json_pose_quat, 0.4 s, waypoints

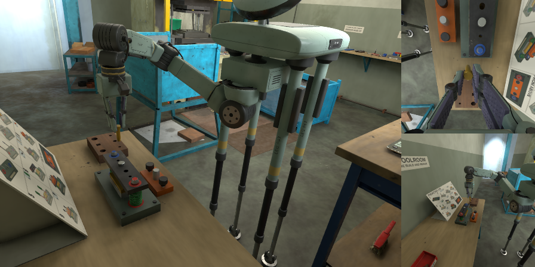R 634 -150 180, 0 0 -100, 98 -18 0, 16. Base. Camera 1000 522 523, -67 -60 -44, -69 72 7
{"arm": {"position": [0.634, -0.150, 0.180], "rotation": [0.000, -0.768, -0.641, 0.003], "gripper": 0.016}, "base": [0.000, 0.000, 0.000]}

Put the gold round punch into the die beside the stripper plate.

{"arm": {"position": [0.686, -0.028, 0.171], "rotation": [0.000, -0.768, -0.641, 0.000], "gripper": 0.012}}
